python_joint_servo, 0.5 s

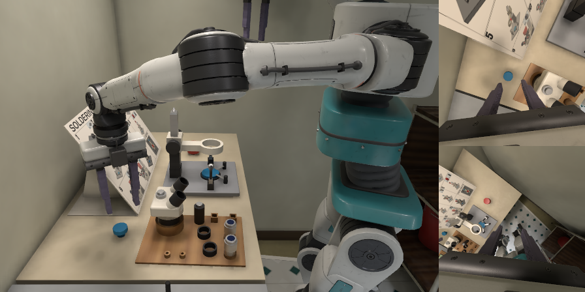R joints 143 51 -114 103 -55 101 91, 390 -260 435, 0 0 -100, -67 -74 0, 53. L joints 91 42 -112 70 -81 71 -14, 552 329 100, -1 0 -100, -64 -76 1, 53. Torso joints 396. Base. Camera 164 805 535, 27 -86 -43, -95 -32 3
right.servo_j([2.488, 0.882, -1.985, 1.793, -0.960, 1.769, 1.589])
right.gripper.move(0.053)
left.servo_j([1.594, 0.734, -1.963, 1.220, -1.413, 1.237, -0.246])
left.gripper.move(0.053)
torso.move(0.396)
base.move(0.000, 0.000, 0.000)

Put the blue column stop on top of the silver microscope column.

right.servo_j([2.487, 0.882, -1.985, 1.792, -0.959, 1.769, 1.588])
left.servo_j([1.487, 0.660, -1.955, 1.063, -1.409, 1.161, -0.239])
